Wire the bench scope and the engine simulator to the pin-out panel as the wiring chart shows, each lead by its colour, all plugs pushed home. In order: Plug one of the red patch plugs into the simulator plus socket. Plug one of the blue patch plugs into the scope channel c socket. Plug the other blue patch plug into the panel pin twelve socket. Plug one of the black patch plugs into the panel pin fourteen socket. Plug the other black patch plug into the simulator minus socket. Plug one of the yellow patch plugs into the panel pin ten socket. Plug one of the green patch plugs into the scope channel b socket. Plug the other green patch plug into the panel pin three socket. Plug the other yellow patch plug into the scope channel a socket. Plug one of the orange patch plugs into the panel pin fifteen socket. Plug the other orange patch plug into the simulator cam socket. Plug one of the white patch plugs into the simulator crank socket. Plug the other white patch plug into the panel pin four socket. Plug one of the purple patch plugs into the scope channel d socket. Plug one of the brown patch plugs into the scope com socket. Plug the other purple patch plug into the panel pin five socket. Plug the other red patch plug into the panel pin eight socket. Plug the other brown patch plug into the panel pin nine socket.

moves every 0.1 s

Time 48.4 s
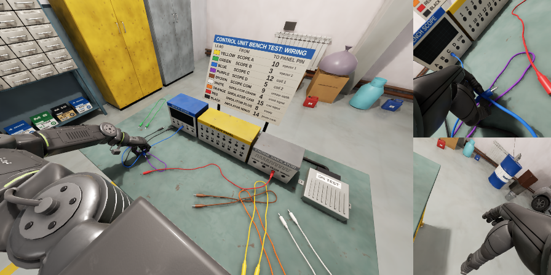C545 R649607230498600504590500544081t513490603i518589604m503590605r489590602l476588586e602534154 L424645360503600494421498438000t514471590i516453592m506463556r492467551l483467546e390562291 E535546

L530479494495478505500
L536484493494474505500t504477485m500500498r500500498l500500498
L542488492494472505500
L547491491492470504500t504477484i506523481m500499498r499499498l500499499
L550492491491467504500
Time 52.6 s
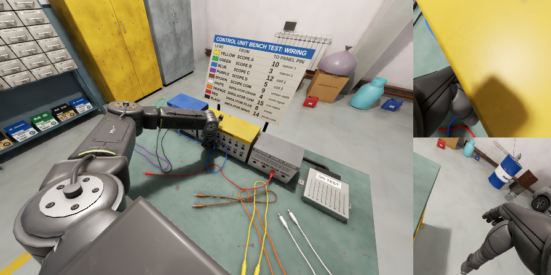C545 R649607230498600504590500544081t513490603i518589604m503590605r489590602l476588586e602534154 L512646371556581483569443456000t514470590i515453592m506462553r491466548l482466543e440572336 E535546

L505498504
L506499503
L507498503
L507498504
L506497505
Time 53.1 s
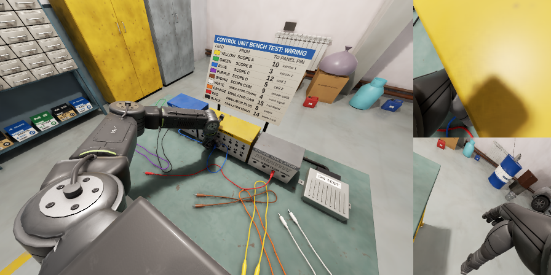C545 R649607230498600505590500544081t513490603i518589604m503590605r489590602l476588586e602534154 L513646372556581483569443456000t513470590i515453592m506462553r491466548l482466543e442572337 E535546

L505498504
L504499503
hold
L505499503
hold
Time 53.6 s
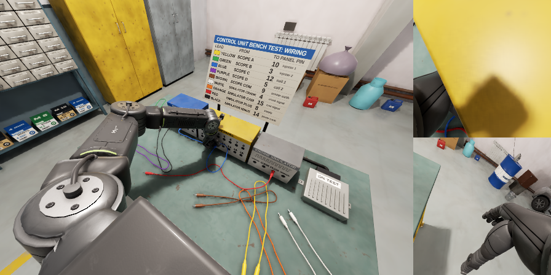C545 R649607230498600505590500544081t513490603i518589604m503590605r489590602l476588586e602534154 L514646373556581483569443456000t512470590i515453592m506462553r491466548l482466543e442573337 E535546

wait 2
L502499500t506480487i505521484r500499500l500499500
L499499498t504490495i502510492m500501503r500500502l500500502
L499500497t503503500i500495498m499500505r500501505l501501506
L499499498t501509500i499489499m499502507l500501504
L496495499t501510501i497489500m500501506
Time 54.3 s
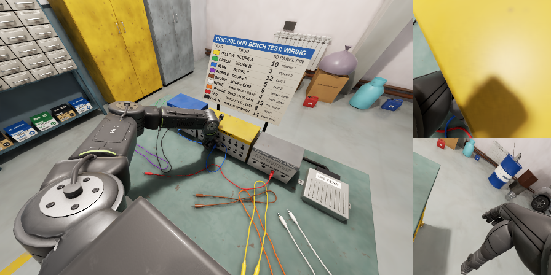C545 R649607230498600504590500544081t513490603i518589604m503590605r489590602l476588586e602534154 L513646372556581483569443456005t514473590i517448591m505463558r492466552l482466548e440572336 E535546

L490489498500501500500t500509501i496491500m500500505r500500502l500500501
L482481493500506503500t500503501i496494500
L475473486500511505500t500499500m500500502r500500502l500500501
L468465474501517508500l500500501e470474493
L464460465501521509500e468466491
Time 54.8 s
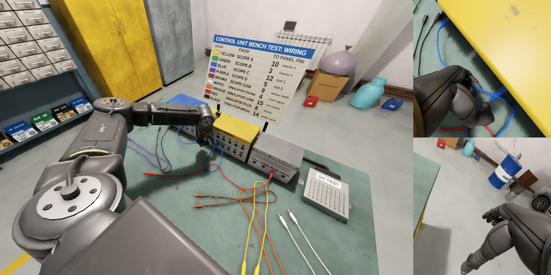C545 R649607230498600504590500544081t513490603i518589604m503590605r489590602l476588586e601534153 L505637367550584478566447448016t514479591i514440592m506463564r492467555l482466549e432567334 E535546

L467463463500520510500m499500499r500500501e472465491
L473471467499517508500i499500500e478473491
L483483479499511505500m499501498l500501501e488484495
L492492490i499501500
Lt500496498i500504498m500501498r500500499
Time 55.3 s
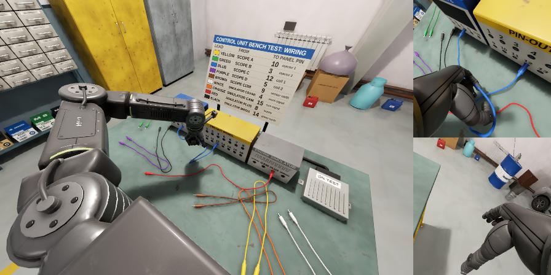C545 R649607230498600504590500544081t513490603i518589604m503590605r489590602l476588586e602534154 L495626355535588469558453433014t514479590i514441591m505463563r492467556l482467550e423556331 E535546

Lt501490496i502510496m500500497r500500498l501500498
Lt501486495i502513495m500500497r500500497
Lt500504502i500498502m500499501r500500501l501500500
Lt499509503i499494503m500499504l500500501
Li499493503m500498505
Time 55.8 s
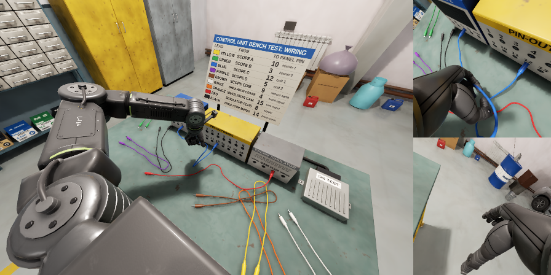C545 R649607230498600504590500544081t513490603i518589604m503590605r489590602l476588586e602534153 L494625355535588468558453433009t515475589i515443591m505464561r492467555l482467549e423556330 E535546

Li499496501
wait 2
Li499501500
hold
Lt500504500i499497499
L498499500t499509501i498490499
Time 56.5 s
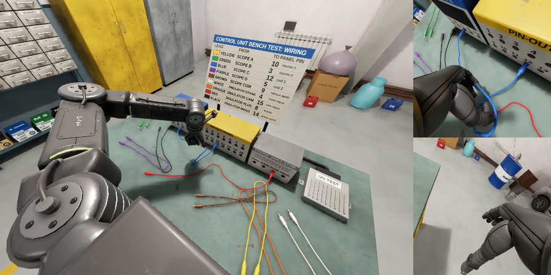C545 R649607230498600504590500544081t513490603i518589604m503590605r489590602l476588586e602534153 L494625355535588468558453433016t514480590i514440592m505463564r492467556l482467550e423556330 E535546

Lt499514504i497483502m499501499
Re501501501 L497499501t499516509i498475508e500495500
L496499502t499515512i499478510e501494500
L495499502t502510510i501493509m500500499
L494499502t501504505i501504505
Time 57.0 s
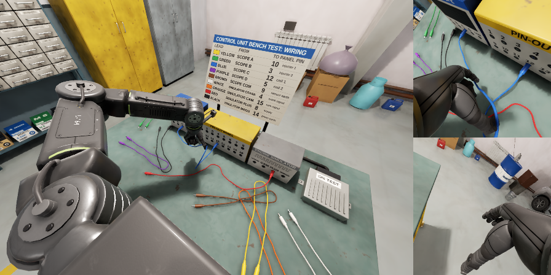C545 R649607230498600504590500544081t513490603i518589604m503590605r489590602l476588586e602534153 L493625356535588468558453433052t513501603i511410603m505464563r492467556l482467550e422554330 E535546

L493498503t500501501i501508502
L493498504i501505501
L493498504t499501500
L492498504
L492498504
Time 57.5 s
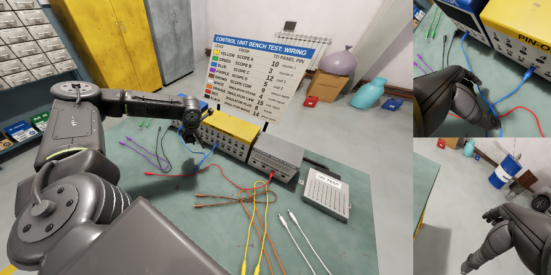C545 R649607230498600504590500544081t513490603i518589604m503590605r489590602l476588586e602534153 L491625357535588468558453433050t513503604i513418605m505463562r492467556l482467550e420554329 E535546

L492498504
L494499503
L495499502
L497499501
hold
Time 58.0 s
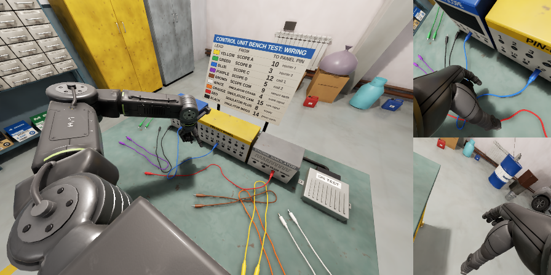C545 R649607230498600504590500544081t513490603i518589604m503590605r489590602l476588586e602534153 L488624359535588468558453433050t513503605i513419605m505463562r492467556l482467550e419555328 E535546

hold
hold
B500502501
B500507502
B500514503
L497501501500500500500 B499521505
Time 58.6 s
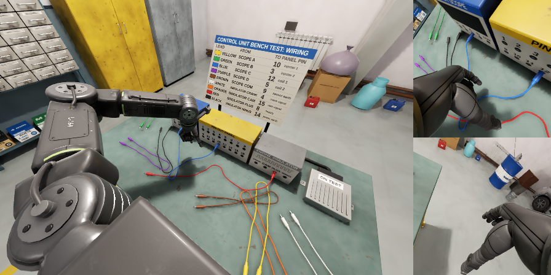C545 R649608230497600505590500544081t513490603i518589604m503590605r489590602l476588586e601534154 L488624359535588468558453433050t513503605i513419605m505463562r492467556l482467550e418555329 E535546

B499528507
B499535509
B498541510
L499500500 B498547511
B498552513
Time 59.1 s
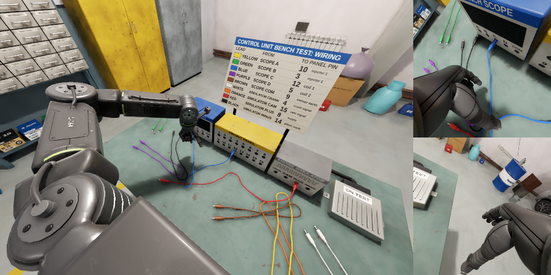C545 R649607230497600505590500544081t513490603i518589604m503590605r489590602l476588586e601534154 L488624359535588468558453433050t513503605i513419605m505463562r492467556l482467550e418555328 E535546

B498556514
B497560515
B497564516
B497568517
B497570517
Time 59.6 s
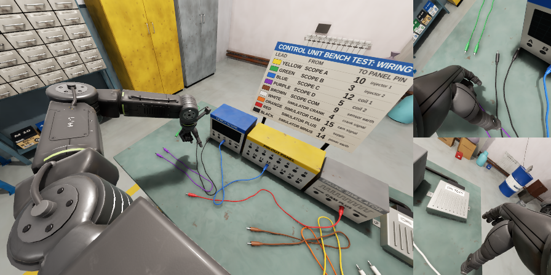C545 R649607230497600505590500544081t513490603i518589604m503590605r489590602l476588586e601534154 L488624359535588468558453433050t513503605i513419605m505463562r492467556l482467550e418555328 E535546

B497571517
B497571518
B496571518
B496571518
B497570517
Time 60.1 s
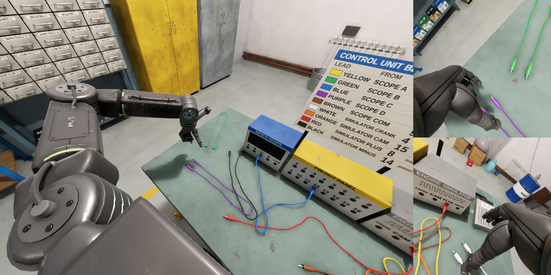C545 R649607230498600504590500544081t513490603i518589604m503590605r489590602l476588586e601534153 L488624359535588468558453433050t513503605i513419605m505463562r492467556l482467550e419555328 E535546

L499499499 B497567517
B497564516
B497561515
B498557514
B498552513
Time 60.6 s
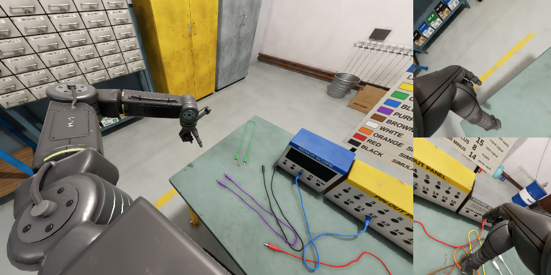C546 R649607230498600504590500544081t513490603i518589604m503590605r489590602l476588586e602534153 L488624359535588468558453433050t513503605i513419605m505463562r492467556l482467550e419555328 E535546

B498547512
B498541510
B499535508
B499528507
B499522506
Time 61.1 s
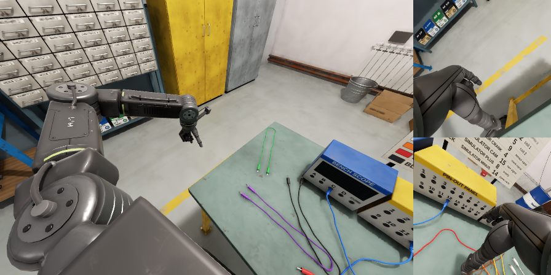C546 R649607230498600504590500544081t513490603i518589604m503590605r489590602l476588586e602534153 L488624359535588468558453433050t513503605i513419605m505463562r492467556l482467550e420555327 E535546

B500515504
B500508502
hold
hold
hold
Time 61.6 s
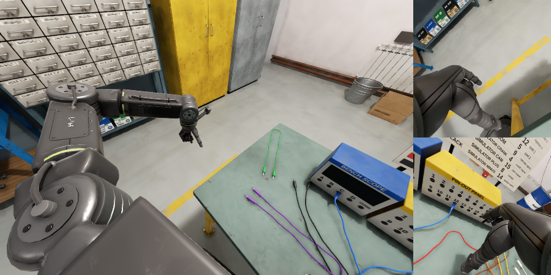C545 R649607230498600504590500544081t513490603i518589604m503590605r489590602l476588586e602534153 L488624359535588468558453433050t513503605i513419605m505463562r492467556l482467550e419555328 E535546

hold
hold
hold
hold
hold
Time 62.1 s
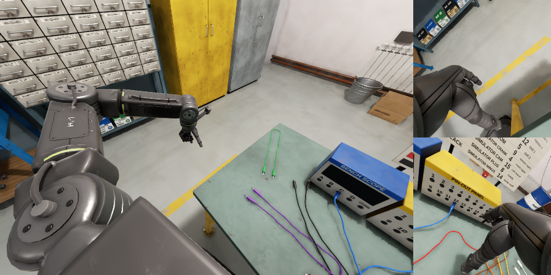C545 R649607230498600504590500544081t513490603i518589604m503590605r489590602l476588586e602534153 L488624359535588468558453433050t513503605i513419605m505463562r492467556l482467550e419555328 E535546

E498500
E483500
E456500
E422500
E390500
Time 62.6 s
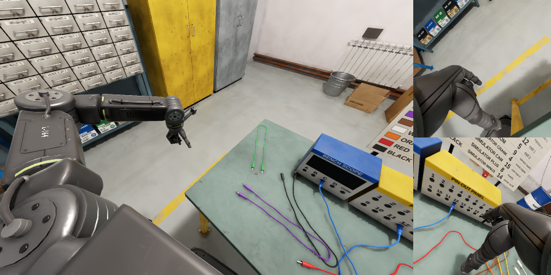C545 R648607252497600504582500557081t513490603i518589604m503590605r489590602l476588586e612534169 L469624355539588474567453443050t513503605i513419605m505463562r492467556l482467550e405555315 E526546

E365500
E351500
E349500
E359500
E380500
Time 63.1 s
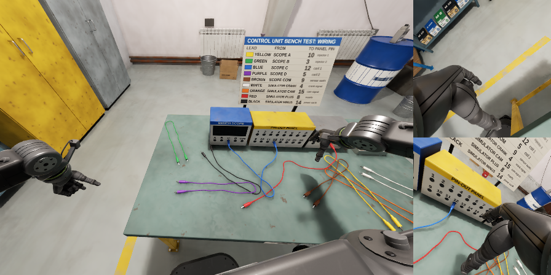C545 R594607345495600501521500598081t513490603i518589604m503590605r489590602l476588586e624534260 L393624299546588508588453504050t513503605i513419605m505463562r492467556l482467550e374555225 E483546

E411500
E446500
hold
hold
hold
